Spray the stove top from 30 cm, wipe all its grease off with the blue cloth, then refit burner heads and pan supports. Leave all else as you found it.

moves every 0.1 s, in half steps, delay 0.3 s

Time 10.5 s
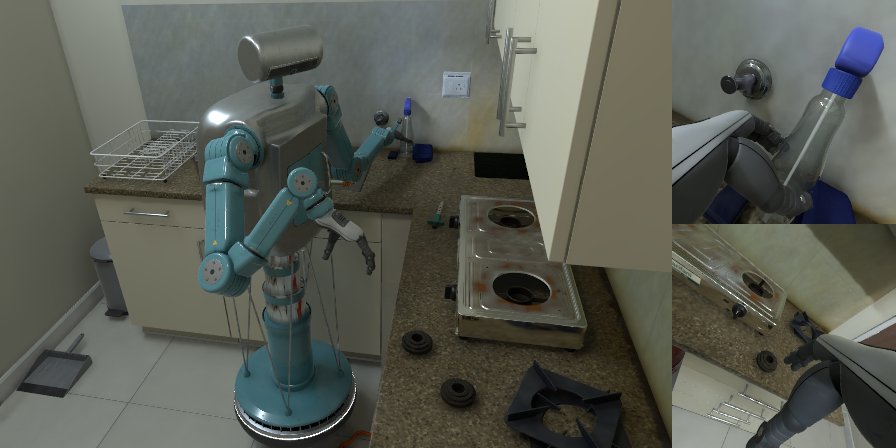C530 R498676512498600501589502455096t515488623i521606624m504606625e427674500 L566706790580547538543500410058t515492624i521418625m504419626e502693687

hold
R508494514506502500500t500505501i500495501m500495500e516494496 L498488494t502472495i499519496m500511497e492502498
R525486538516508500500e544486489 L496468482e490506492
R537480555524512500500t500504501i500495501m500495500e564478485 L491454462500500502500e488512478
R543480561528514500500t500504501m500499500e568476489 L487452438498504502500
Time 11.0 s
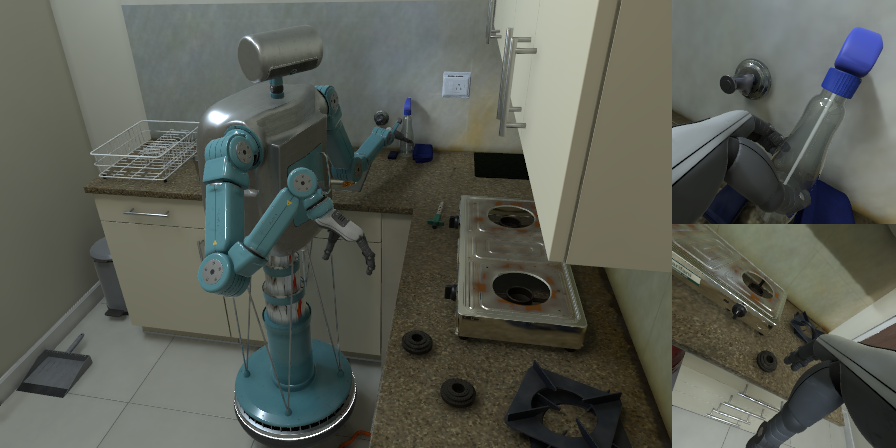C530 R499676513498600501589502455096t515488623i521605624m504606625e427674500 L566706790580547538543500410053t515488625i521420626m504420626e502693687

R541478563528512500500t500508501i500495501m500499500e564476493 L485454422498512506500
R539478563528512498500t500502500i500499500e560476495 L485458416494522512500
R539478563528514498500t500504500i500498500m500497500e556478497 L487464416492528516500
R541480561528514500500t500496499i500502499m500499500e552476499 L491468418492532518500
R541478561528512500500e548474501 L493468418492534520500
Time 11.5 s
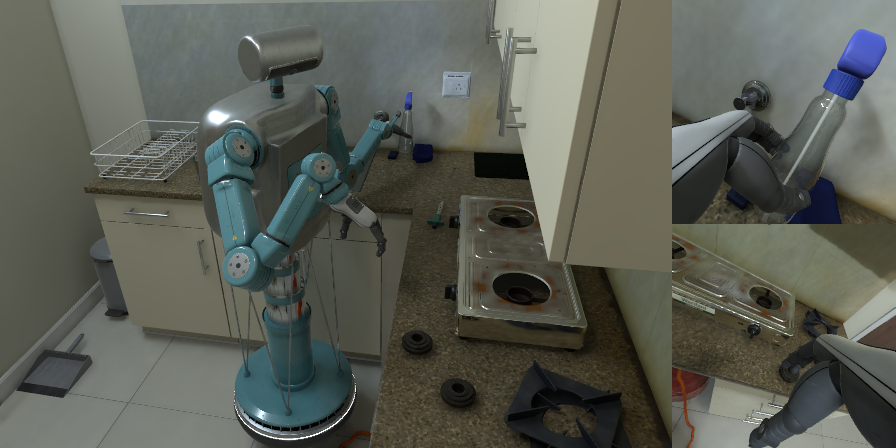C530 R508670528500597523584513447086t515498625i521597626m504601625e442669498 L564695775580550533538500408053t515489625i521421625m504421625e497696680

R539480561530512498500e542472501 L491468418490536520500
R539480563530514498500i500501500e542476503 L491468418490536520500
R539480563528514498500e542474505 L493468418490534518500
R541480563528512500500e540472505 L495468418490534518500
R541480561528512500500e536472505 L493468420490534520500
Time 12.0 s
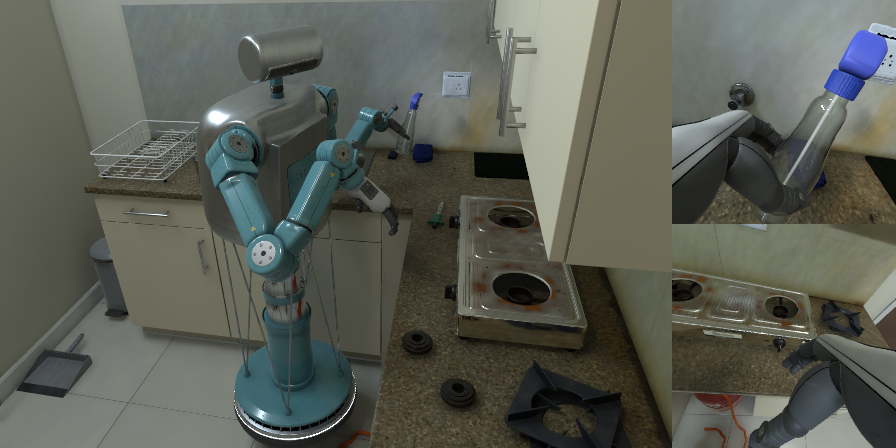C530 R519665546504588547577527442089t515495624i521599625m504600625e456662498 L561687753576565506511497401053t515489625i521421625m504421625e485697682

R539480561528514498500e536474509 L493468420492534520500
R539480563528514498500e538488519 L493470418490534520500
R539480563528514500500e540504531 L495470418490534520500
R539480563528512500500e541512539 L495468418490534520500e513472560
R539482563528512498500 L495468418490534518500e499458580
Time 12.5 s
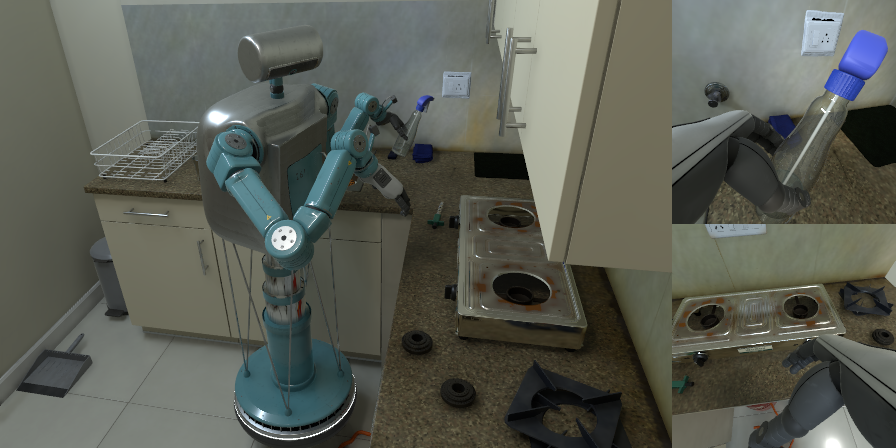C530 R529659564511574566570541442090t515495624i521599625m504600625e467655500 L559679730561576480483488402053t515489625i521421625m504421625e482695690

R539482563528514498500 L495468420490534518500e497446590
R539482565528514500500 L495468418490534520500e499432598
R539482565526514500500 L495470418490534520500e507420594
R539482565526514498500e530496534 L495472416490534520500e519418584
R539482565528514498500e526494530 L497470416490534520500e533414572
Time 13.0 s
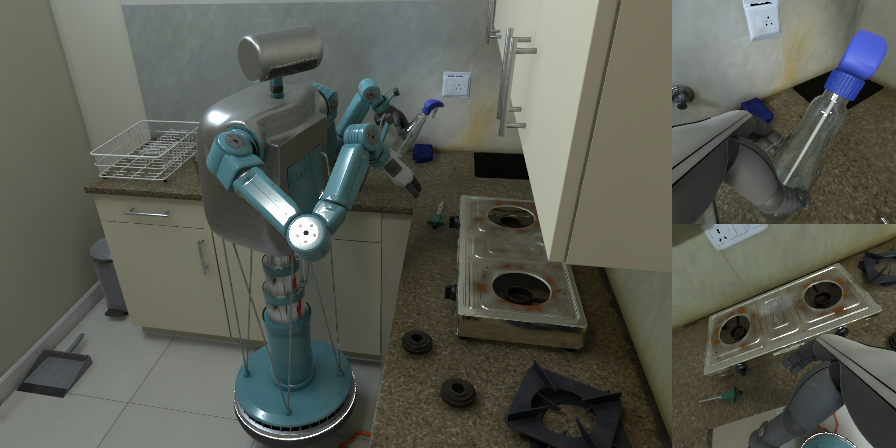C530 R540653581520555581564555446090t515495624i521599625m504600625e477657510 L557672708539582458458476413053t515489625i521421625m504421625e484686706

R539482563528512498500 L497468416490534520500e541408565
R539480563528512500500 L497470416490534520500e547402555
R537482565528514500500 L497470416488534520500e549398545
R537482565528514498500 L497470414488532518500e552396533
R537482565528514498500e521504552 L497470412488532518500e566410515
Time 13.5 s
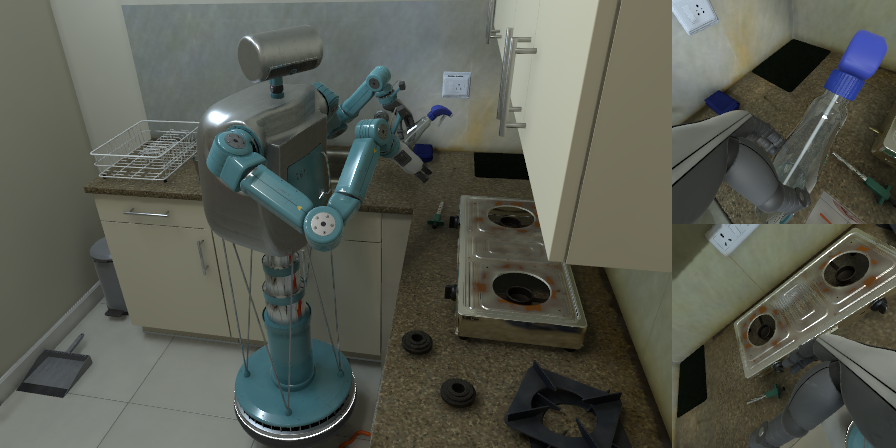C530 R550647599530534589558567454090t515495624i521599625m504600625e485658521 L554665686509583445440460431053t515489625i521421625m504421625e490664727

R539482565528514500500e525488540 L499470412490532520500e576424499
R541480567528514500500e524474532 L499470412490532520500e578426489
R539482567526512500500e524472530 L499470412488532518500
R529486552520510498500e518478524 L497476432490526514500
R514494524e508490512 L500486466
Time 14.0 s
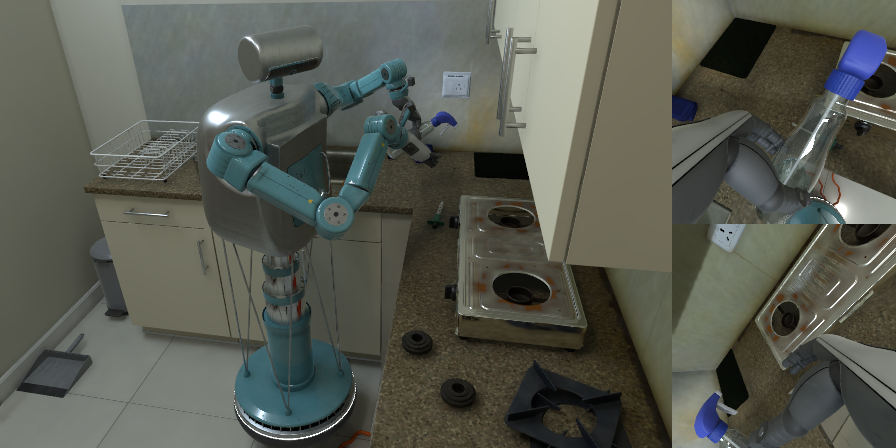C530 R561642617542511590553578466090t515495624i521599625m504600625e491659535 L552657663477577441431444454053t515489625i521421625m504421625e506640734

R502498504504502500500e502498502
L500496498498500500500
hold
L502498500
R502500504t500504500i500497500m500497500
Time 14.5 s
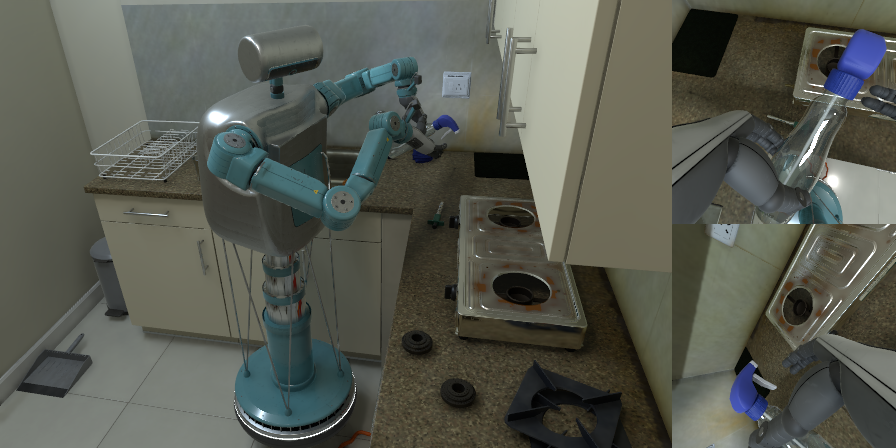C530 R566639626547500588552581473090t515495624i521599625m504600625e495655540 L551654652462572442431436466053t515489625i521421625m504421625e517628731

R514502524502502500500t500510500i500491500m500492500e510478510
R527504544504502500500t500512500i500488500m500488500e520460520
R529502546504502500500t500504500i500498500m500499500e522456522
R525504538t500515500i500491500m500495500e518464520
R516502526t500502500i500497500m500496500e512472516
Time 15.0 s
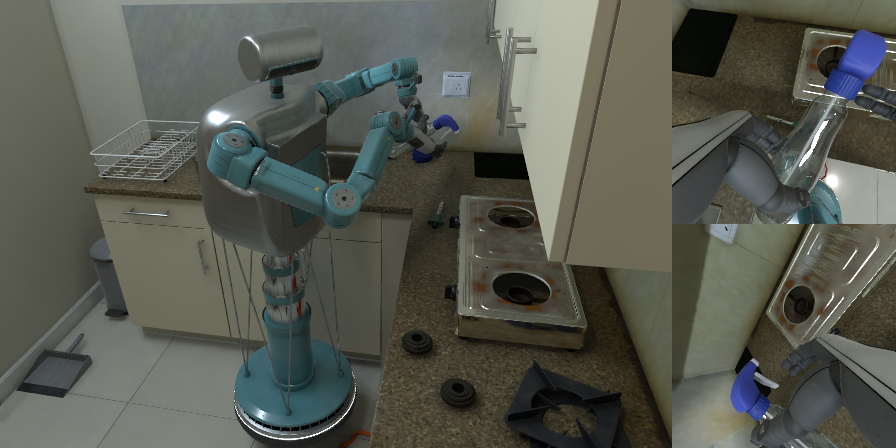C530 R568639629547499588552581473077t515501624i521593625m504594625e496653541 L551653652462572441431436467053t515489625i521421625m504421625e517628731

R510502518t500510500i500494500e508480512
R506500508t500496500i500501500e504488506
Re502496502
Rt500494500
Rt500497500
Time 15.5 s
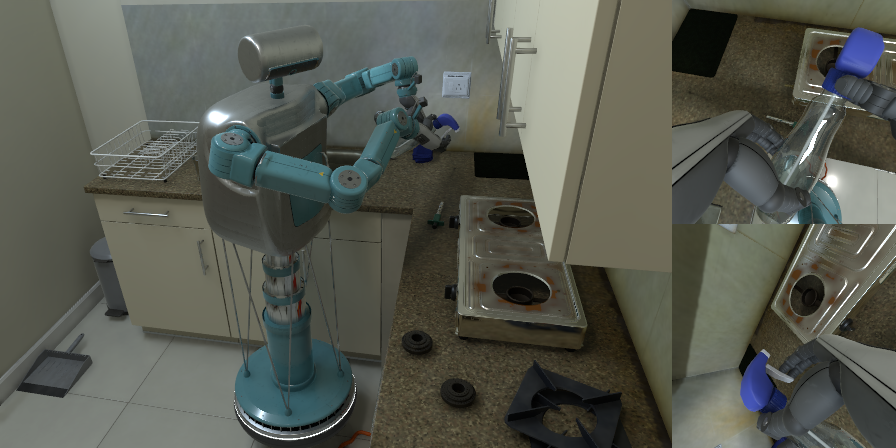C530 R573640636548498588551582474060t515511624i521585626m504587625e500644545 L551653652462572441431436467053t515489625i521421625m504421625e517628731

Rt500499500
hold
Rt500502500i500498500m500497500
R498498494500502500500t500508500i500492500m500492500e500494490 L498500492
R496498486t500511500i500488500m500488500e500488482 L498500486498502500500
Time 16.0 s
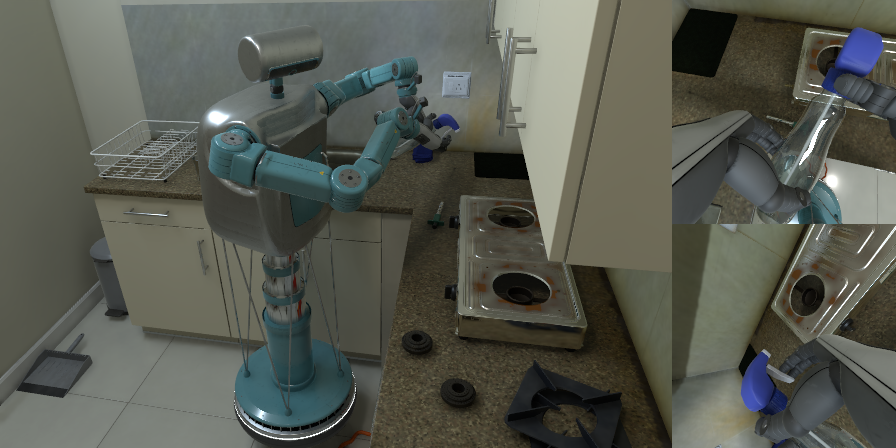C530 R573640637548498588551582474064t515507625i521586626m504587625e500644545 L551653652462572441431436467053t516488625i520421625m504421625e517628731

R494496480498502500500t500506500i500488500m500501500 L496498482
R494498480498502500500i500499500m500498499 L496498480498502500500
R494498482498502500500t502519497i500492498m500494498 L496500480498502500500
R494498482498502500500t503531494i499484497m500488498 L496500482498502500500
R494498482t503533493i499481496m500487498 L496498482498502500500
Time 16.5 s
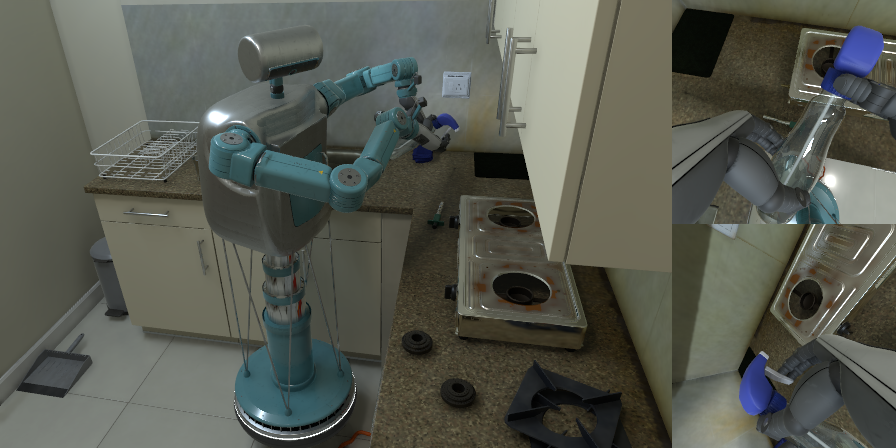C530 R572639634549499587551581472056t515510625i521578626m504584626e500642543 L551653649462571441430436468053t515489624i521421625m504421625e518627730

R496498482498502500500t502533492i499477495m500486497 L496498484498502500500
R500498486t501531492i500475494m500487497 L498498490t502473495i500518497m500509499
Rt500529492i500475494
R502500498t499530491
hold
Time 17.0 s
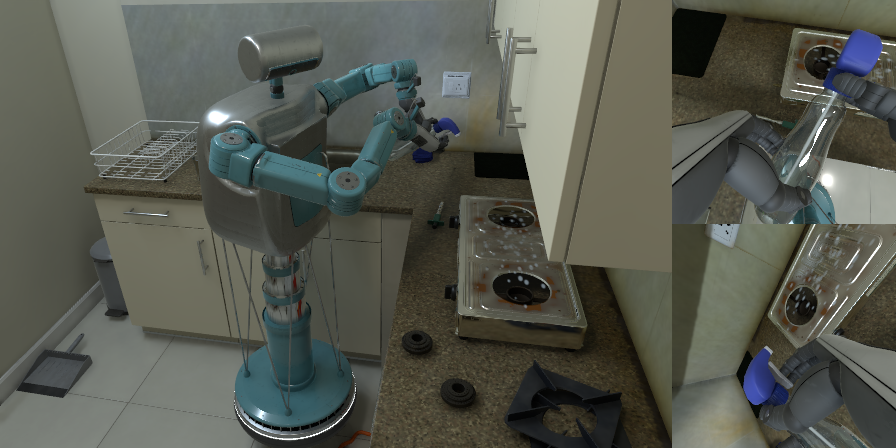C530 R571639629551500586550581470039t517520624i520575625m504574624e499643539 L550653644461570440430436470053t517488625i521421625m504421625e520624729

Rt499530492i500478495m501493499
R498500484500502498500t500515497i500489498m501497499 L498500486500502500500
R493500456500506498500t501500500i500500499m500500499e488518472 L497500462500506500500t500473495
R491500434500508500500t500499500i500501500m499501500e479524458 L497498442500510502500
R491500426500510500500t500502500i500501500m500499500e477522456 L497498434500510502500
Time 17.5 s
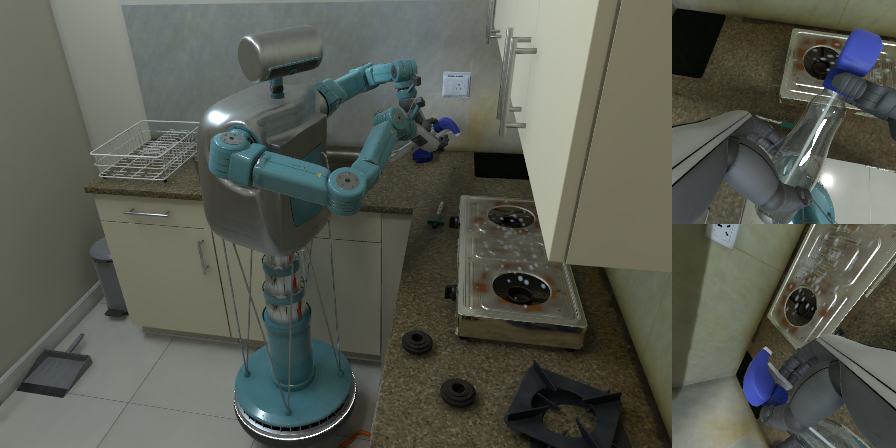C530 R571639629551500586550581470039t517519624i521574625m504573625e499643538 L550653644461570440429436471053t517488625i521421625m504421626e521623729

R489498430500510500500t501505499m500496499e475518456 L497500434498508500500
R487500432500510500500t502505500i500501500m500496499 L497502434498508500500
R489498448t502500500i500506500m500501499 L497500448500508500500
R496500472t502501500i500507500 L500500474
Rm500501500
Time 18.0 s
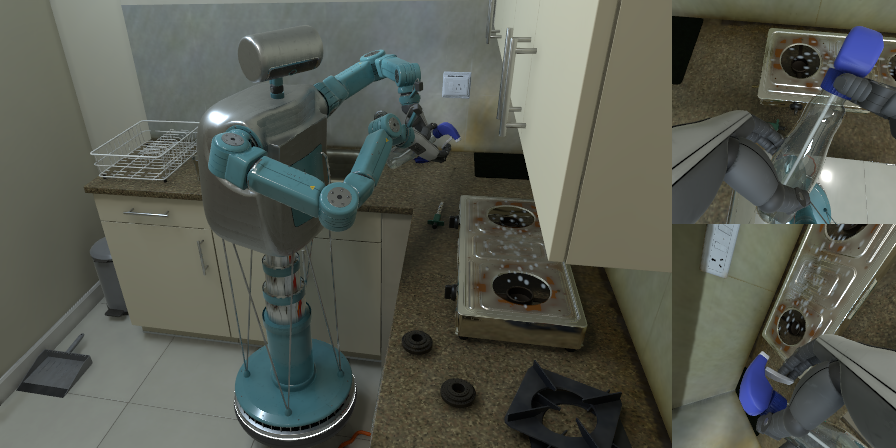C530 R569639611558500582548581466056t515510624i521578625m504582625e494647528 L549653628456570444427435477053t514488624i521421625m504420626e530611721

Ri500501500
R500500504500502500500t500501500i500498500
R500500500i500498500
Rt499500500
R500500498t499503500i500498500 L500498498
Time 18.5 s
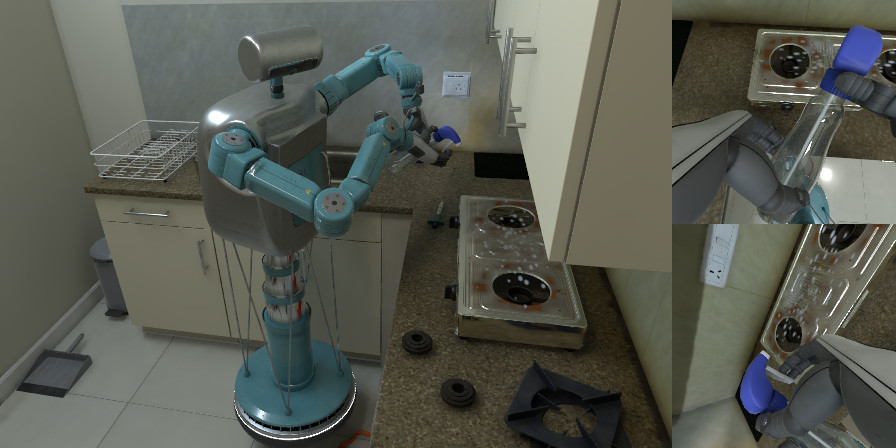C530 R568639606559500581547581465060t516510624i521585625m504585625e491649524 L549653624454570445427435478053t514488624i521421625m504420626e534606716

R498500490t499508500i500492500 L500498490500502500500
R496500478500502500500t499500500i500488500 L500498480
R496500472500504500500t500504500i500498500m500498500 L500500474500504500500
R496500472500504500500t501518498i500492499m500493499 L500498472
R496500472500504500500t502532494i499485497m500490498 L502498474500504500500t504473495m501510498
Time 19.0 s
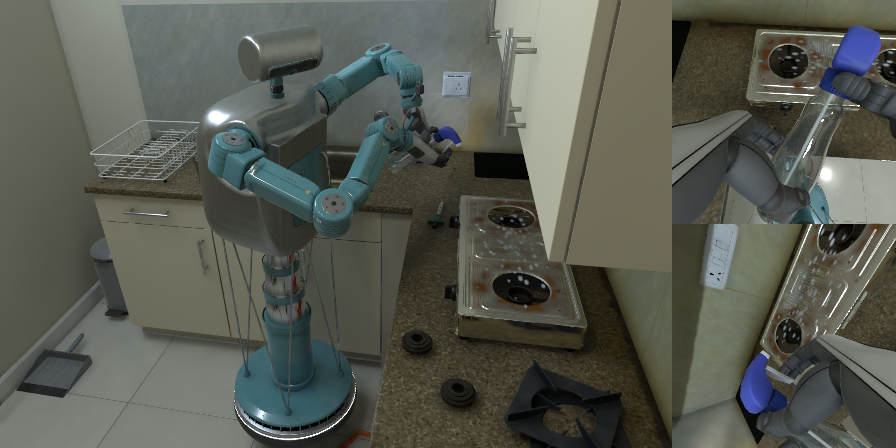C530 R568639605560500580547581464057t516512625i521581625m504585625e491649523 L549653623454570445427435479053t515488624i521421625m504420626e535605715

R498500474500504502500t502534492i499480496m500489498 L500498476500504500500
R498502484t502533491i499477495m500487498 L500500484
R500502492t501531491i500475494m500488498
Rt500529491i500474493m500489498
Rt499529491
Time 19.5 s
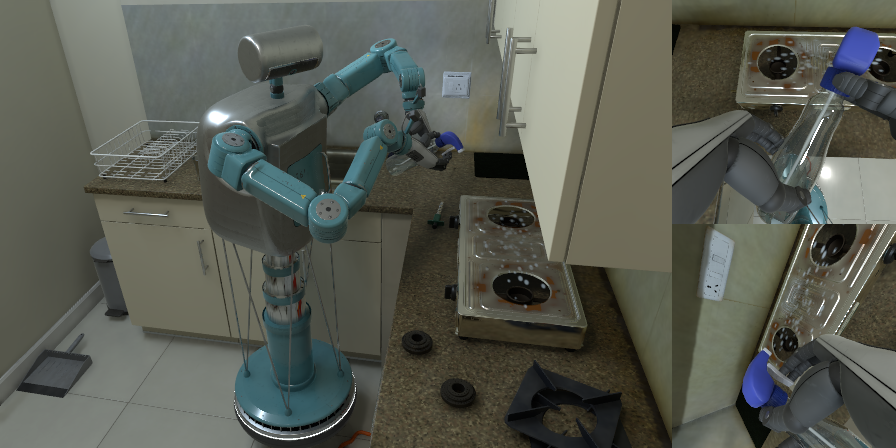C530 R567639598563500578545581463044t517520624i520578625m504579625e488650519 L549653615452570447426435481053t517488624i521420625m505420626e538600709

hold
R500500484500502498500t499516497i500488498m500497499 L500498486500502500500
R495500456500506498500t500501500i500501500m500501500e480516482 L499498460500506500500
R493500434498510500500t500499500e472534482 L499498438500510498500
R491500426498510500500i500501500m500499500e468544490 L499498430500510498500
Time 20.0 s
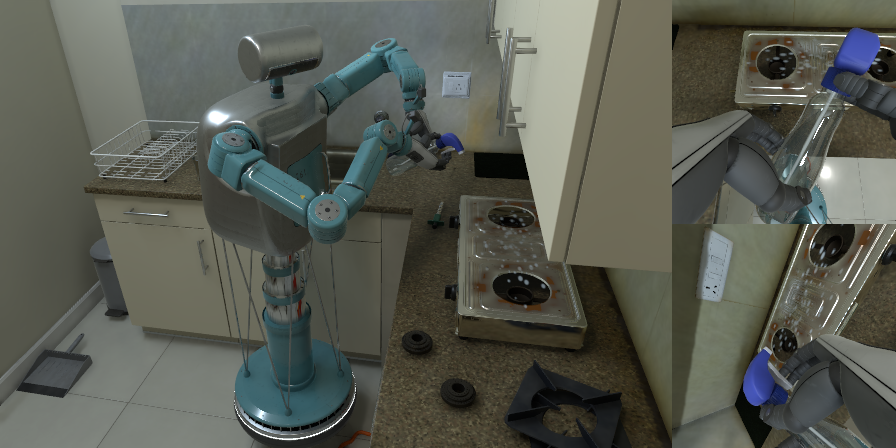C530 R567639597563500578545581463039t517520624i520575625m504574624e487650518 L549653615452570447426435482053t517488624i521420625m505420626e539600708

R491498430500510500500t501505499i500500499m500497499e468546494 L501498432500508500500
R489498432502510500500t502505499i500501500m500497499e470544498 L503500432498508500500
R491500446502508500500t501499500i500505500m500500499e478534502 L501500446498508500500
R496500474t500499500i500505500m500500499e490518504 L502500472
R498498496t499498500i501505500
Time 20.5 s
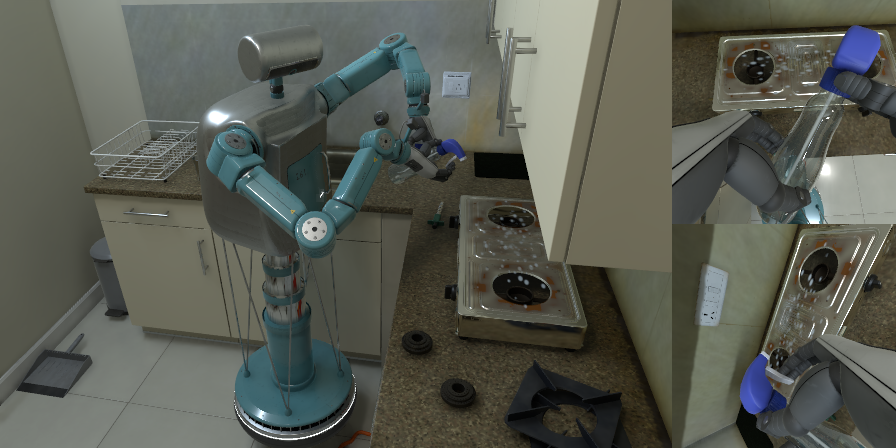C530 R566639581569500573543581459055t516512624i520580625m504583626e480658515 L549653601448570451425435487053t516488624i521421625m505420626e545594694

Ri501500500
Ri500498500 L500498502
R500498498t499504500i500497500m500500501 L500498498
R500498488500502500500t499510500i500492500 L500500488
R498500478t500512500i500488500e492510502 L500500478500502500500
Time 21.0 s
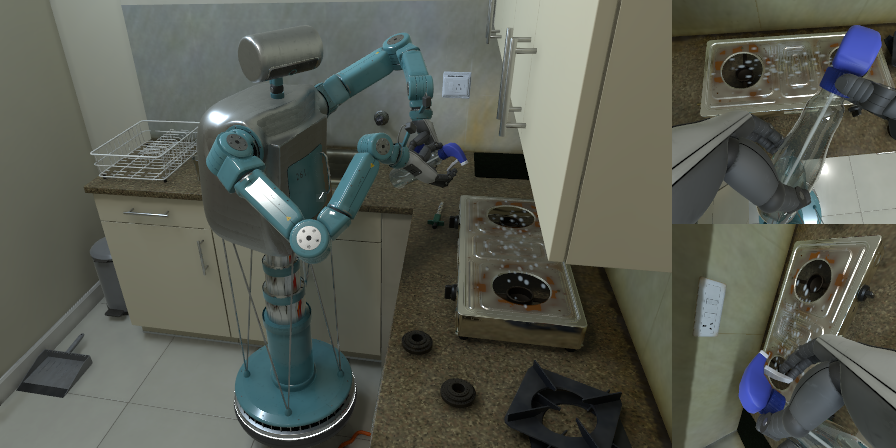C530 R565639574571500570541581458060t516510624i521585625m504585625e477663515 L549653594446570452425435490053t516488624i521421625m505420626e547593687

R498500472500504500500t500499500i500498500e490516504 L500500474502504500500
R498500472500504500500t501511499i500493499m500495499e490514502 L502498472500504500500
R498500472500504500500t502524496i499486498m500491499 L502500472500504500500
R496500474500504500500t503534492i499480497m500488498 L502500476500504500500
R498500482i499480496 L500500484
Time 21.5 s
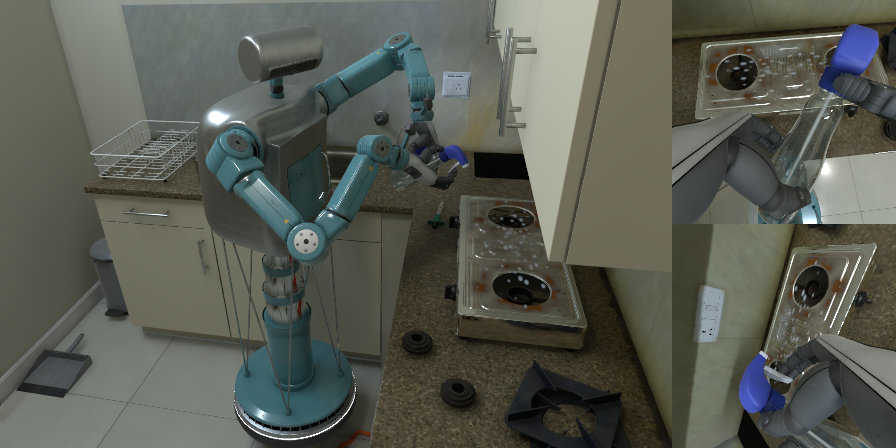C530 R565639569573500569540581457056t515512625i521581625m504586626e476664515 L549653590446570454424435491053t516488624i521421625m505420626e548592683

Rt502532491i500476495m500488498 L498498494
Rt501530491i500474494m500490498 Lt499474495
Rt500529491
hold
R502502512498500500500t500516496i500488498m500497499 L498500514500498498500
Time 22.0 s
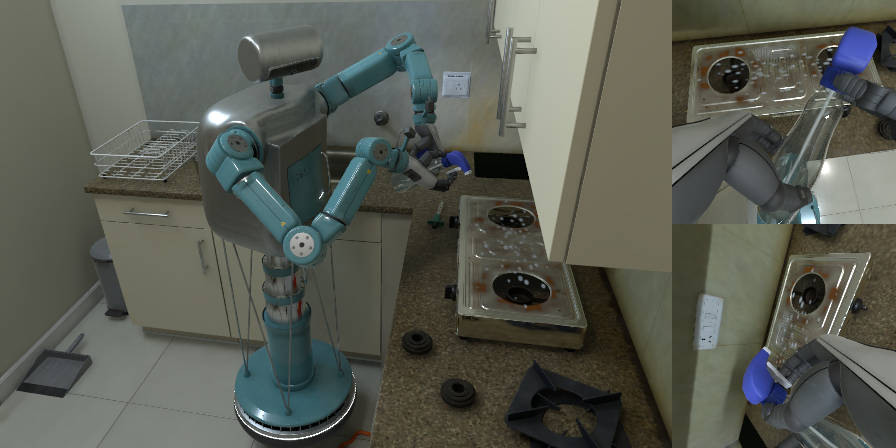C530 R565639565574500568540581457039t517522624i520577625m504576624e474665514 L549653585445570455424435493053t518488624i521420625m505420626e549591678

R505502538498496500500t500501500i500501500m500501500 L499500538500496498500
R507500558498492500500t500499500i500502500 L499498558500492500500e489510558
R507500564498492500500i500501500m500499500 L499498564500492500500e487514564
R505500564500492500500t502505499i500500499m500497499 L499500560500492500500e485514560
R505500564502492500500t502505499i500501500m500497499 L499500556500492500500e483516558
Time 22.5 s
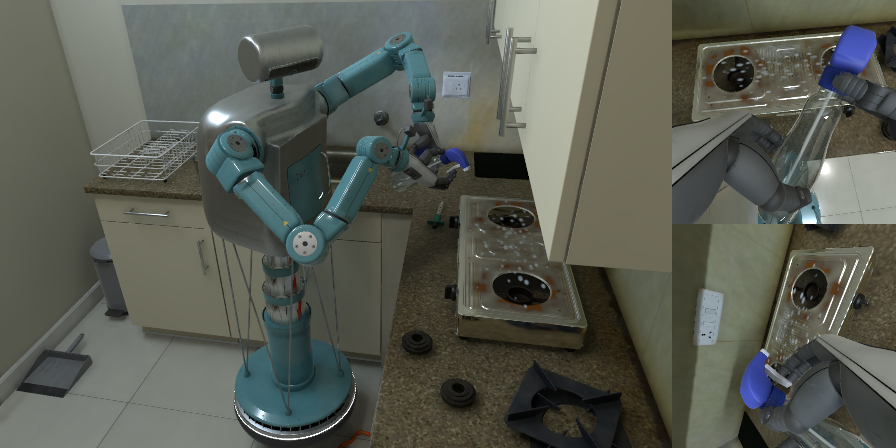C530 R565639568573500568540581457045t516518624i520577625m504578625e475666515 L549653588445570454424435492053t517488624i521420625m505420626e548591681

R507500562502492500500t502497500i500507500m500502499 L499500556500492498500
R507500564500492502500t501490500i500514500m500508499 L501500558500492500500
R492500532498492502500t501482500i500517500m499515500 L511500564500492500500
R466502478494492500500t499482499m500517500 L531502572502492498500
R451504439486490500500t499490500i500506500m500509500e461496437 L539508581504488492500
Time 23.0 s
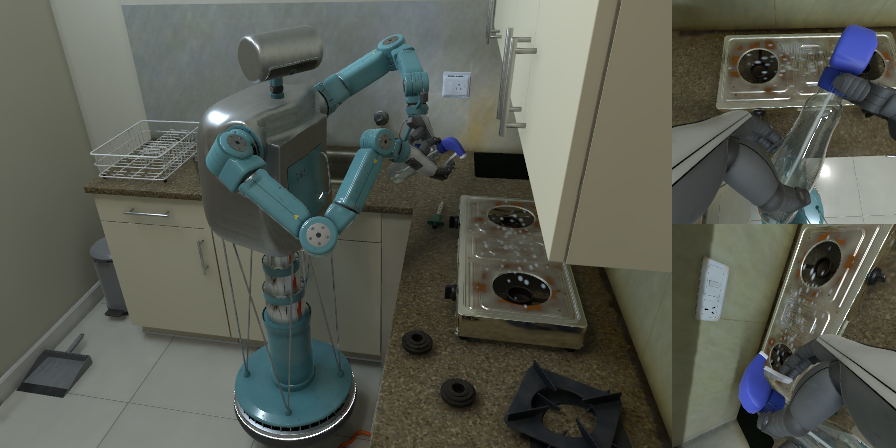C530 R566639586567500574544581461060t516511624i521585625m504586625e482665524 L549653605450570449425435485053t515488624i521421625m505420626e544596697

R455508431476486502500t499497500m500501500e461482429 L529516594506480488500
R463508437470482502500e465474435 L520520604506472484500
R465510440468480502500e465474440 L518522606506470482500
R463508441468480502500e465472442 L518524604506470482500
R463510439468480502500 L518524604506470484500
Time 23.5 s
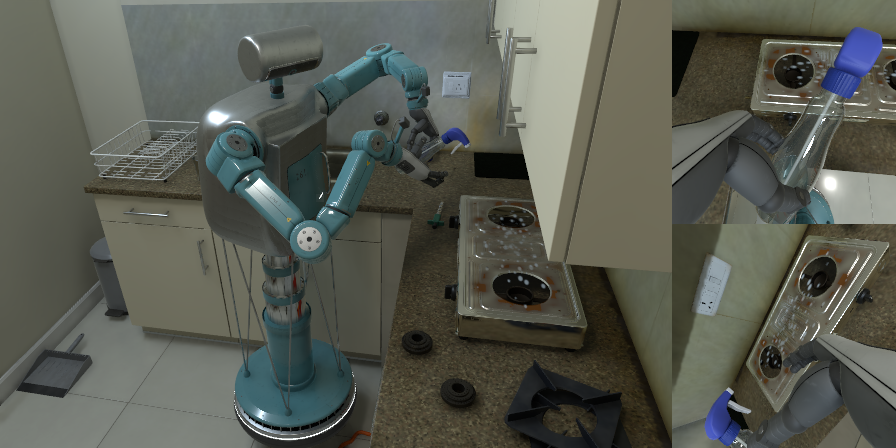C530 R557640578560511580547576455093t515493624i521601625m504601625e477664516 L556655627461574445424440474053t515488624i521421625m505420626e535605715

R465510438468480502500 L518522604508468484500
R465510440468480502500 L518522604508468482500e420592533
R465510440468480502500 L518522604508468482500
R465508440468480502500 L518524606508470484500
R465510442468480502500 L518524604506470482500
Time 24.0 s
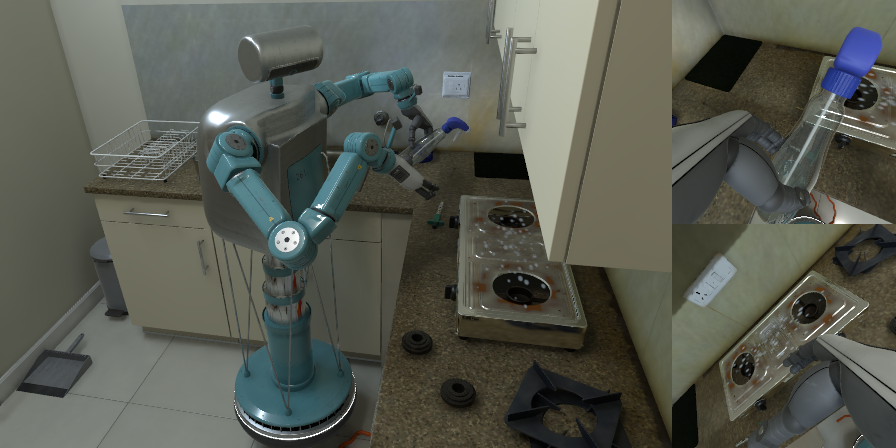C530 R549644564546533582554563445092t515493624i521601625m504600625e468657502 L561661651486580441426452453053t515488624i521421625m505420626e517630731

R465510442468480502500 L516524604506468482500
R463510443470480502500 L514524604508468482500e416546497
R463510441470480502500 L514524604508468482500e420536493
R465510442468480502500 L509524602508466482500e424534489
R465510442468480502500 L507526600508466482500e430532485
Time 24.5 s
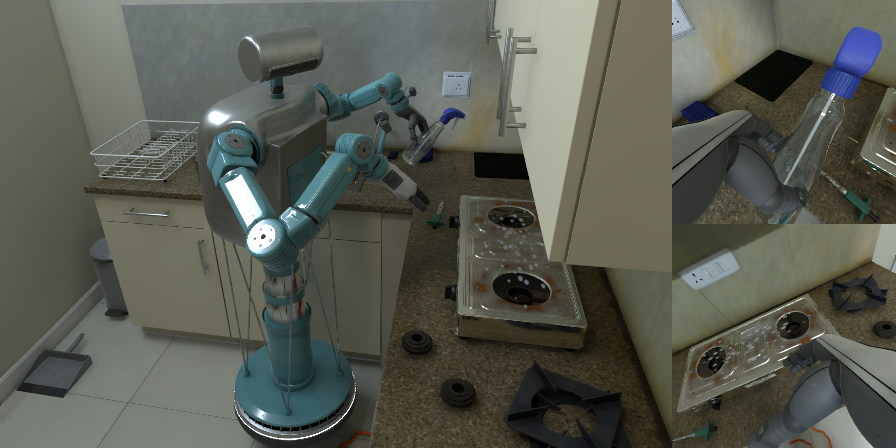C530 R538647547529559575565545439092t515493624i521601625m504600625e458650492 L566668681518582446437468429053t515488624i521421625m505420626e494651733

R465512444468480502500 L505526598508466482500e436532481
R463512445468480502500 L501524594508468482500e438530479
R463512445468482502500 L497524592506468482500e446528475
R463510443468482502500 L497526590506468480500t503473495m500511497e452528473
R463512443468480502500 L495528588506466480500e460530471
